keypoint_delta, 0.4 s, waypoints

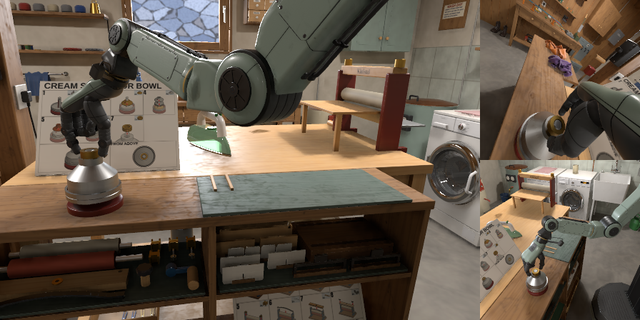R -341 197 708, 0 100 0, -96 0 29, 32, tips 19 20 148, 19 89 150, 8 52 89, -13 48 80. Camera 1199, 0 30 95, 100 -2 0

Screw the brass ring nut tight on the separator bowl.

R500500500492500503508500498t500505500i500492500m500500500r500499500
